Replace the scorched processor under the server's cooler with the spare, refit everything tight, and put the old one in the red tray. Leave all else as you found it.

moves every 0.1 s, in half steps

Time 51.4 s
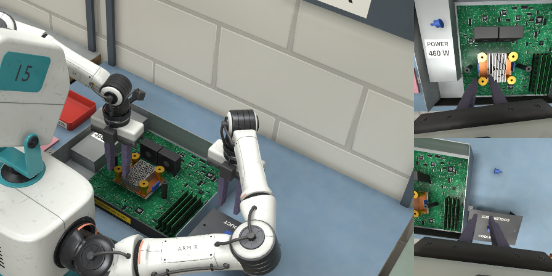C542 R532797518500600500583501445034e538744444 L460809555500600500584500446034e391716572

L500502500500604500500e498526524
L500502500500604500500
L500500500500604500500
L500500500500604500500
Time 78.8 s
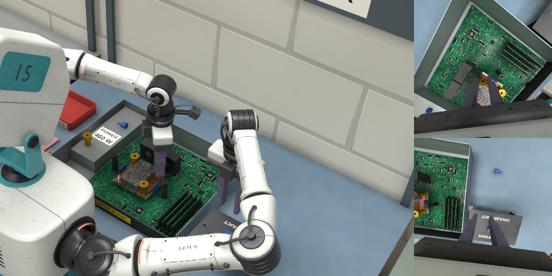C542 R532798518500600500583501445034e538744444 L487809558500600500526500403025e413735572

L500494500500396500500
L500494500500396500500
L500494500500396500500
L500494500500394500500
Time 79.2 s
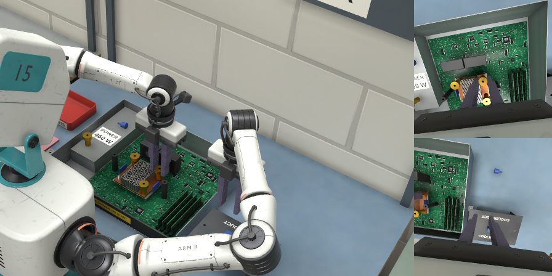C542 R532797518500600500583501445034e538744444 L487809558500600500587500451025e413731569

L500494500500394500500
L500494500500396500500e502472476
L500494500500396500500
L500494500502396500500
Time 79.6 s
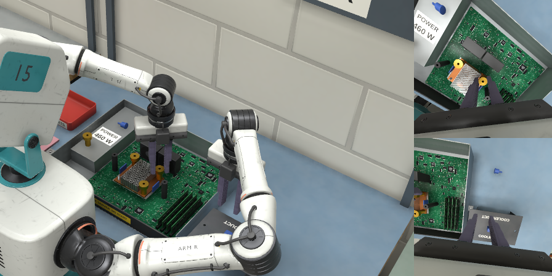C542 R532797518500600500583501445034e538744444 L487809558500600500596500529025e414726565

L500494500502396500500
L500494500500402500500
L500494500500440500500
L500494500500480500500
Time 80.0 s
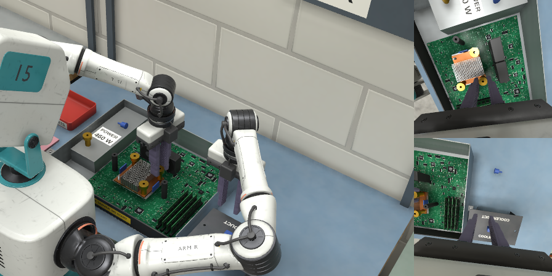C542 R532797518500600500583501445034e538744444 L487809558500600500565500576025e414723561

hold
hold
L500498500500500500510
L500500500500508500500
L500500500500546500500
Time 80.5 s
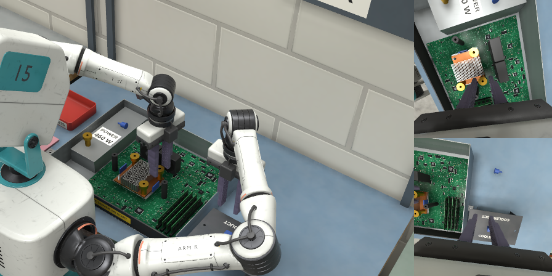C542 R532797518500600500583501445034e538744444 L487809558500600500570500572035e414723561

L498502500500584502500
L498502500500602502500
L498502500500604500500
L498502500500604500500
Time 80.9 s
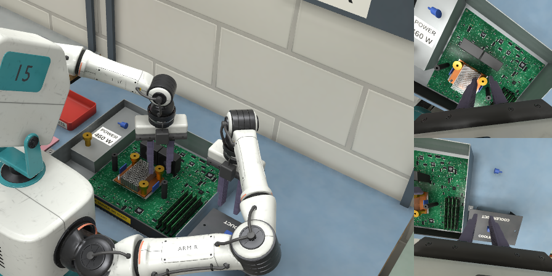C542 R532797518500600500583501445034e538744444 L487809558500600500600500503035e414727566

L500500500500604500500
L500500500500604500500
L500502500500604500500
L500500500500604500500
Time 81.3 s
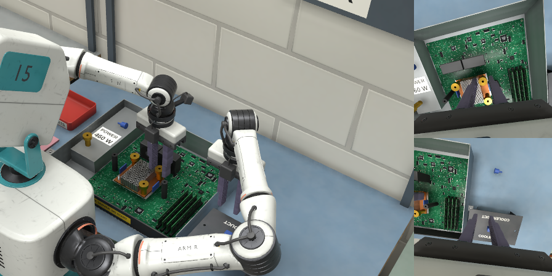C542 R532797518500600500583501445034e538744444 L487809558500600500571500430035e414732570

L500500500500604500500e500512508
L500500500500606500500
L500500500500606500500
L500500500500604500500
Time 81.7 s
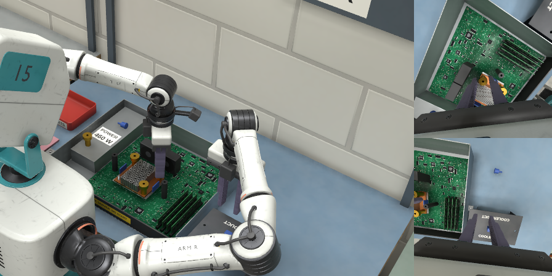C542 R532797518500600500583501445034e538744444 L487809558500600500498500400035e414736572

L500500500500604500500
L500500500500604500500
L500500500500604500500
L500500500500604500500
